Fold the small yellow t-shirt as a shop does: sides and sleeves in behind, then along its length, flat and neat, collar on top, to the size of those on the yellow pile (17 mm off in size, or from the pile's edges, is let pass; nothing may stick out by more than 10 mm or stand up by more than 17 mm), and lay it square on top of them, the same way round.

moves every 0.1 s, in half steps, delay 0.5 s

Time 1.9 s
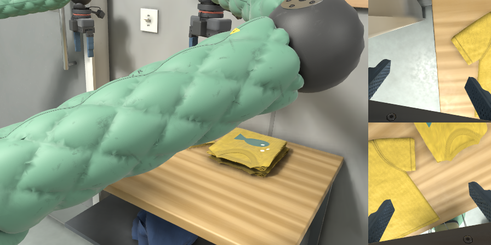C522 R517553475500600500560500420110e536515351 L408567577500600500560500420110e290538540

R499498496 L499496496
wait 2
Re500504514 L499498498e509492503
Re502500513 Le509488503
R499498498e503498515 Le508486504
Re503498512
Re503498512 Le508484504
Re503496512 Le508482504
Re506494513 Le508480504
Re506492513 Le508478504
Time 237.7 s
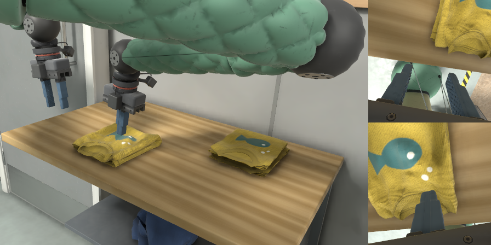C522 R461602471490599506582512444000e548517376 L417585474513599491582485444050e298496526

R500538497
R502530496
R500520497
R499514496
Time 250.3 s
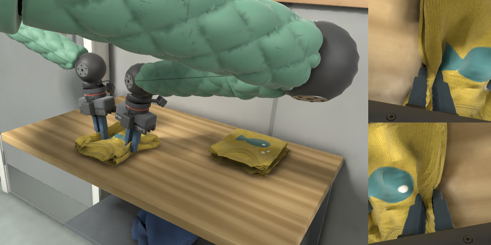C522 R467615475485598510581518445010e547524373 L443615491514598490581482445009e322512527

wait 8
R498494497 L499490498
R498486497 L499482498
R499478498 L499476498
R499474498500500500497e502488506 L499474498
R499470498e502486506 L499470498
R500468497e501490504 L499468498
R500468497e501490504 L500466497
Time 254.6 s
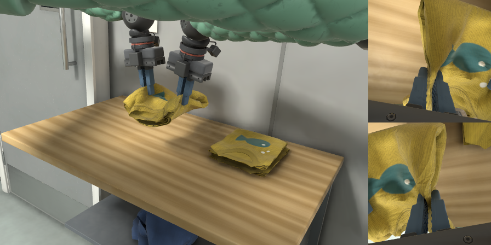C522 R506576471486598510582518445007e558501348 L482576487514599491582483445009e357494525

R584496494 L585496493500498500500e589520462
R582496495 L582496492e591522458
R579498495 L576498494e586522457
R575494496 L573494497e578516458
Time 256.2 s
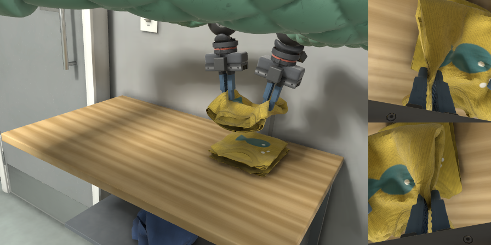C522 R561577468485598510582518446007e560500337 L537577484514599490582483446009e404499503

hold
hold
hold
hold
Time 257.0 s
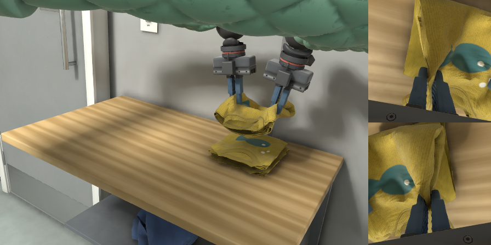C522 R565579468485598510582518446007e560501338 L541579484514599491582483446009e408501501

hold
hold
L497496500
hold
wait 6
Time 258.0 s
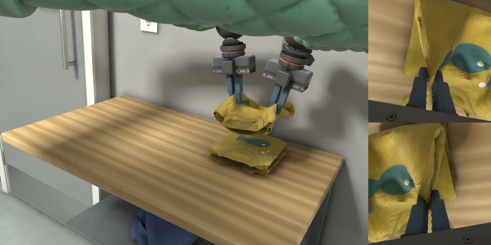C522 R565579468485598510582518446007e560501338 L541578484514599491582483446009e407501501

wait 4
R496508498500498500500 L496508498
R496522495 L495522496
R496530495 L495530494500498500500
R498526497 L495528494
R495526496502498499500 L495528494e518526481
R495526496 L495526496e518524481
R495524496 L496524498
R496522498 L496524498500498500500
R497522500 L496524498
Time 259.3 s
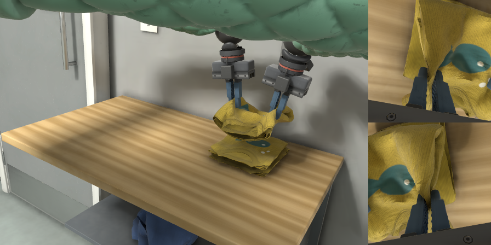C522 R565584468485598510583518446007e559504338 L541583483514599491583483446009e408504500

R497524500 L496524498
R497522500 L497522500
R499520498e495514524 L497520500
R497518500 L496518498
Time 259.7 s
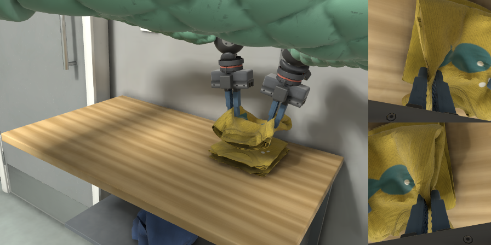C522 R564590467485598510583518447007e559506338 L540589483514599491583483447009e408507500

R497516500 L496516498
R497514500 L497516500
R497514500 L497514500
R497514502 L498512501e521518479
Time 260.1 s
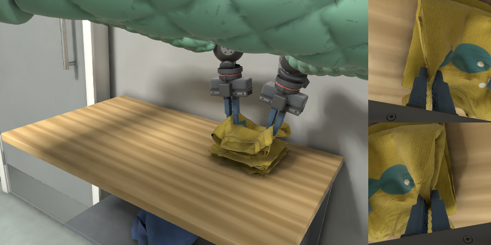C522 R564595468485598510583518447007e559508339 L540595483514599491583483447009e408510499

R497514502 L498512501e521516479
R498510501 L498512501
R500510500 L498510501
R500508503 L500508503
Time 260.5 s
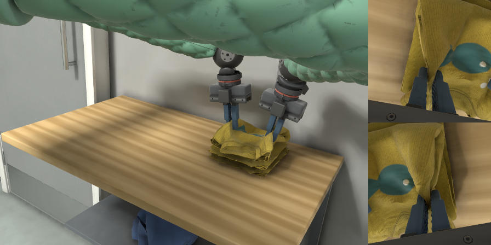C522 R565599467486598510583518447007e559509340 L540599483514599491583483447009e409513498

R500508503 L500506503
R501506504 L498508504
R500504503 L498506504
L498502501
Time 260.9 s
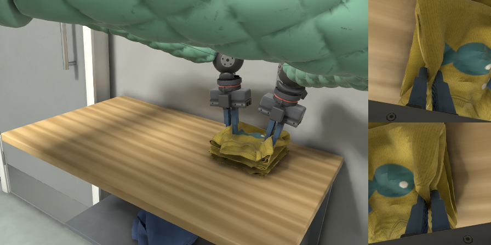C522 R565603468486598510583518447007e558511341 L540603483514599491583483447009e410514497

R497500500
R497498500
L497496500
hold
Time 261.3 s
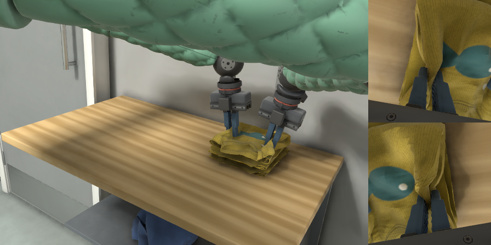C522 R565605469486598510583518447007e558512342 L541605484514599491583483447009e410515496

R499496498500500500523 L497496500499500498521
R505494496 L490496503
R510494493 L483494508500500500500
R510494490 L483492508
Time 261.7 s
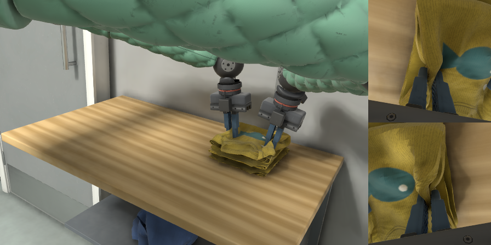C522 R565605469486598510583518447007e558512343 L541605484514599491583483447009e410516496

R508494491 L488492504
R507494492 L488494504
R505494494 L489496506
R505496494 L488496507
R508496494 L486496505
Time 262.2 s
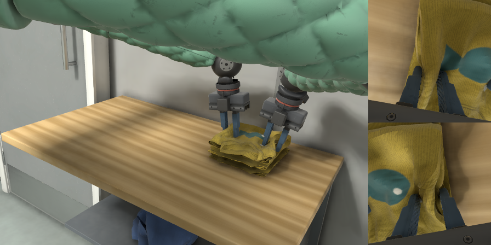C522 R567605468485598510583518447030e558512342 L539605485514599490583483447030e408515498

R510498493 L485496507
R510496490 L483498508
R510496490e498504517 L482498509
R511496491 L483498508e505506494
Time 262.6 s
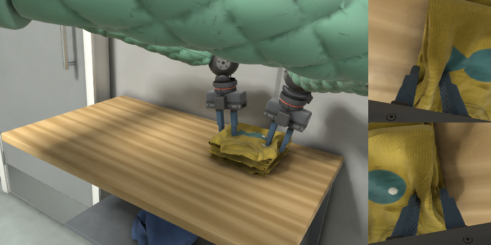C522 R569605467485598510583518447030e558512340 L538605486514599490583483447030e406515499

R511496491 L483496508
R513496490 L483496508
R511498489 L483496508
R513496490 L482496509
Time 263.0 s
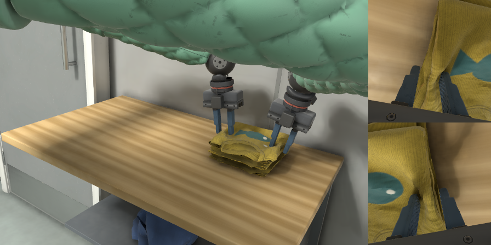C522 R572605465485598510583518447030e558512339 L535605488514599490583483447030e404515501

R514496489 L482496509
R514496489 L482498509
R511498489 L483498511
R510498490 L485496509
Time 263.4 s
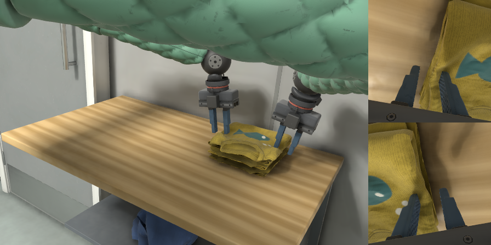C522 R574605463485598510583518447030e558511338 L532605490514599490583483447030e401514503

R508496491 L485496507
R505494494 L488496504
R504488495 L488488501
R501478494 L490478500
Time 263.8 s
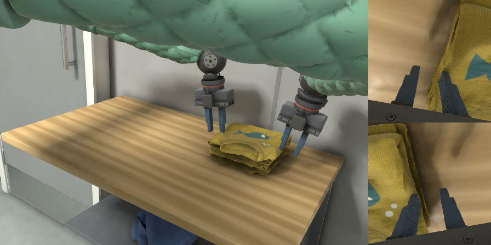C522 R578605461485598510583518447030e559511337 L529605492514599490583483447030e398514505

R497464492 L492464499
R494454489500502500500 L490456497500502500500e510484497
R493450488 L491450495
R493450488e501486502 L492450493500502500500
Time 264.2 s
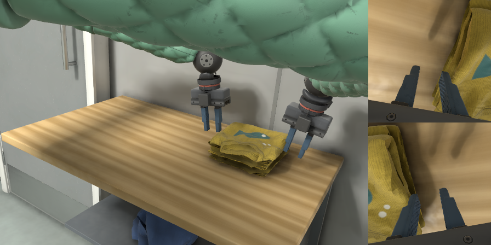C522 R580605460485598510583518447030e559511336 L527605493514599490583483447030e396514507

R489454489e502484506 L493454490
R489458489499502498500e501490504 L493460488500502500500
R483462488e500496500 L492464486
R480462487498502501500e500494500 L494460482
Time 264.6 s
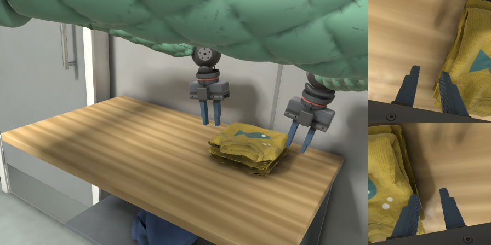C522 R580598458485598510583518447030e559508332 L525598493514599490583483447030e394509509

R476460485 L493462478
R473460485 L495462474502502499500
R469462483 L494462469
R468464484 L494462466
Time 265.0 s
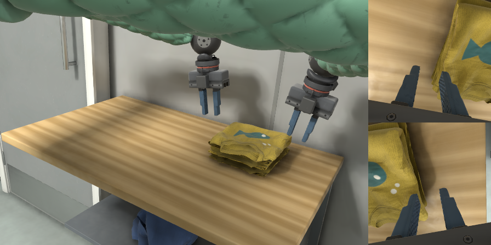C522 R578590456486599510582517446030e560504328 L524590491514599490582483446030e393504510

R465462484 L495462464
R462462484500502500500 L495464461e521490489
R459462483 L496466458e521488489
R458466484 L497468460e523492487
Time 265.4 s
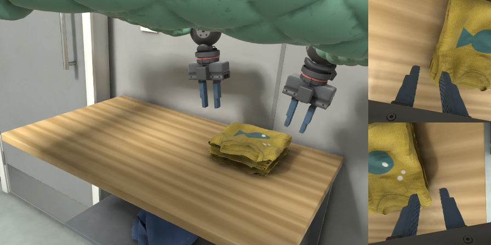C522 R574583453486598510582517445030e560501324 L524582486514599491582483445030e392500511

R471478489 L496476472
R489488496
hold
hold
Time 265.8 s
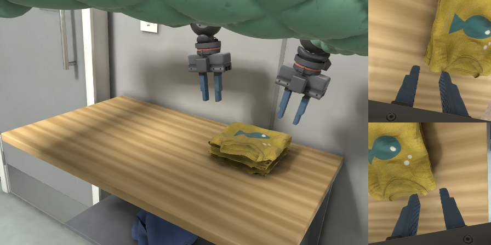C522 R567576450486598510581517445030e560498319 L523575479514599491582483445030e393496511

hold
hold
R492498493500500500494 L494500492500500500494
R487502490 L492502486
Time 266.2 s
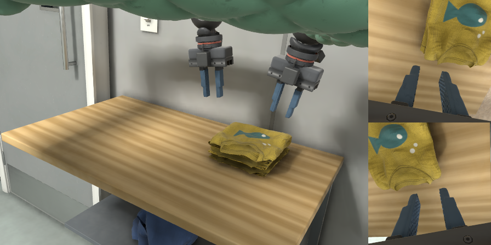C522 R562572448486598510581517445030e560498317 L523572474514599491582483445030e394494511

R483506485499500498500 L488506481500500500494
R481508482499500498494 L487508480501500502494
R480510480 L485510477501500502494
R479512479499500498494 L484512472501500502494
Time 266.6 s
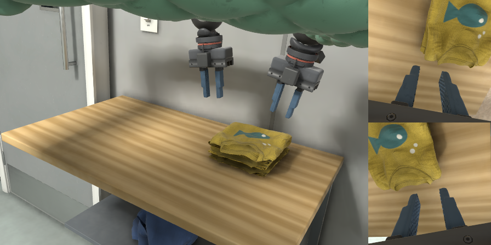C522 R563572448485598510581518445030e560498317 L523572474514599491582483445030e394494511

R477512477 L484512472500500500495
R475510477499500498496 L484512472500500500496e515512491
R477510477 L485510474501500502500
R477510477499500498497 L485510474501500502497
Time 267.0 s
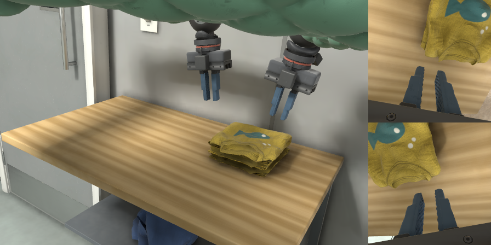C522 R559574445486599509581517444018e560498314 L521574471513599491582484445015e394495511

R480512477499500498500 L483512475501500502500
R481508482 L485508477
R482508483499500498500 L487506480
R486504488 L491504485
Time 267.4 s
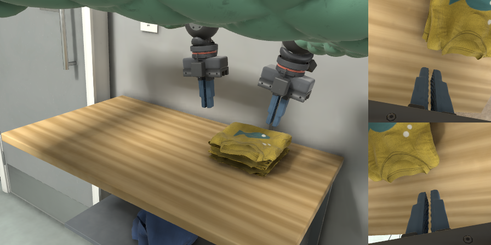C522 R555577440487599509582516444006e560499310 L519577465513599492582484445006e394496510

R490502493 L493502490
hold
hold
hold
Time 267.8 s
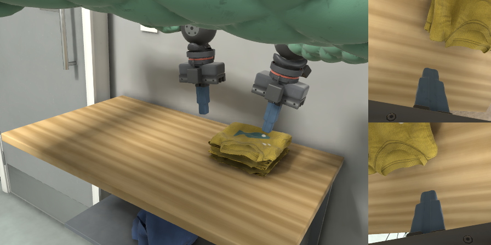C522 R552580436488599508582515444000e559500307 L516580460512599492582486444000e394497510

R508510517e504506535 L514512512
R521526534e505510552 L531528524e536524478
R527534542 L539538531e538530474
R528534539 L536534530e539534472
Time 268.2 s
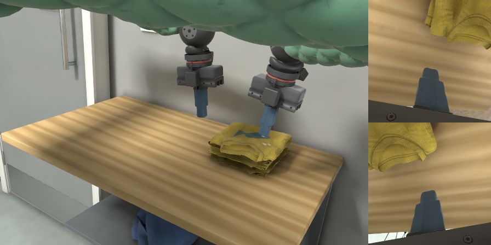C522 R551581435488599508582514444000e559500306 L515581459512599492582486444000e394497510

R522532536 L531532527
R519526531 L528526524
R515524526 L523526520
R513524520 L518524517
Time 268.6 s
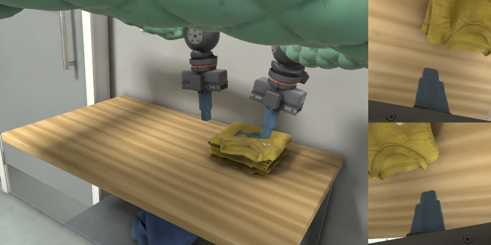C522 R555586441488599508582514444000e560501313 L521586463512599492582486444000e398500508

R509524515 L514522512
R506520511 L509520508
R502516506 L504520505
R500516503 L498518501
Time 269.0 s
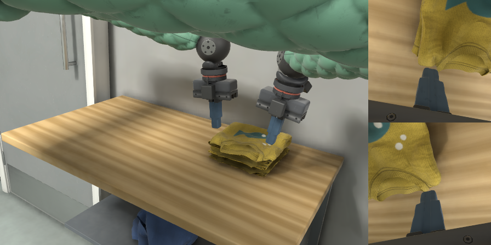C522 R560593447488599507582514444000e560504320 L528593468512599492582486445000e402505505

R498516501 L498516501
R496516501 L498514501
R497514500 L498514501
R497512500 L497514500e522516483
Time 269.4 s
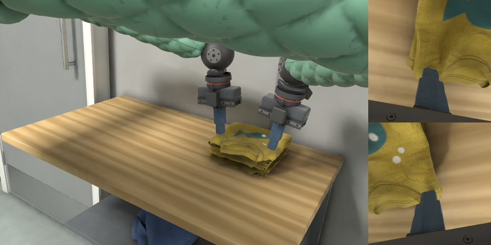C522 R561598450488599508582514444000e560506324 L530598470512599492582486444000e404509503

R498510501 L497512500
R497510500 L497510500
R497508500 L497508500
R497506500 L496506498
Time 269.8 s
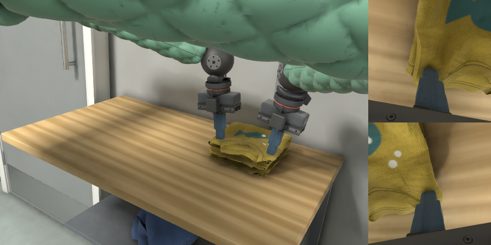C522 R561602450488599508582514444000e560508325 L530602470512599492582486444000e404511502

L496502498
L497500500
hold
hold
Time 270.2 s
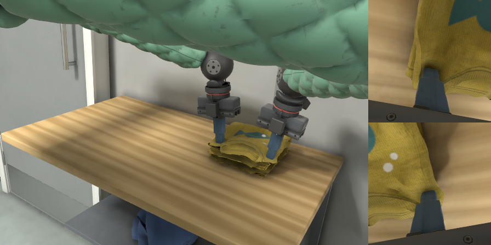C522 R561605451488599508582514444000e559509326 L530605471512599492582486444000e405512501

hold
hold
hold
hold
hold
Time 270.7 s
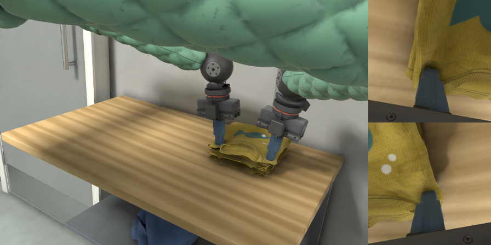C522 R562605451488599508582514444000e559510326 L530606471512599492582486444000e405513501

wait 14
R494496499
R493498500 L496496501
R494498502e499502518 L493498500
R494498502 L491498502
R492496503 L492498503
R492496503 L492498503
R492496503 L492498503
R492496503 L491498502
R492496503 L491496502
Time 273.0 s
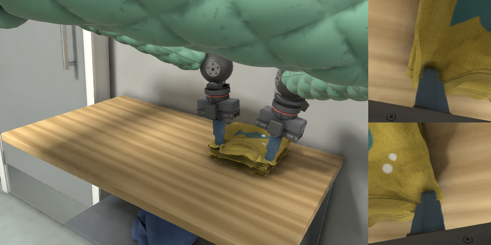C522 R561606451488599508582514444000e559509326 L530606471512599492582486444000e404513502

R492496503 L492496503
R494498502 L494498502501500502500
R494498502 L496498501
hold
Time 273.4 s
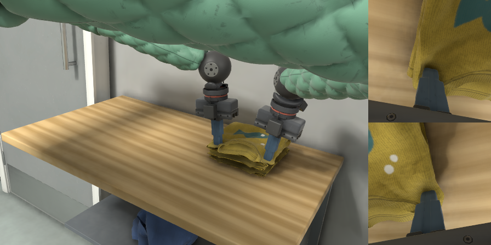C522 R560606452488599508582514444000e559509327 L529606472512599492582486444000e403513502

L496496501
hold
hold
hold
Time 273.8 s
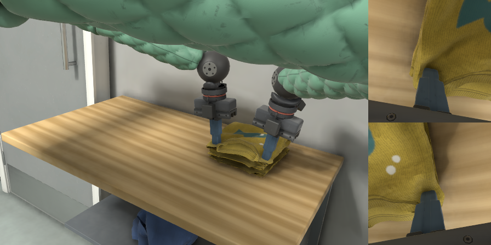C522 R559606452488599508582514444000e559509328 L528606472511599493582486444000e403513502

hold
hold
hold
hold
hold
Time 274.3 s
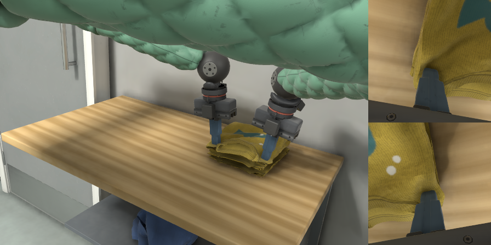C522 R559606452488599508582514444000e559509328 L528606472511599493582487444000e403513503

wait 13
R499496498 L499496498
L500496497
hold
R499496498 L499498498
L499496498
R498494497 L498494497
R496490498 L496488498
R497482500 L497484500
R497476500 L497478500
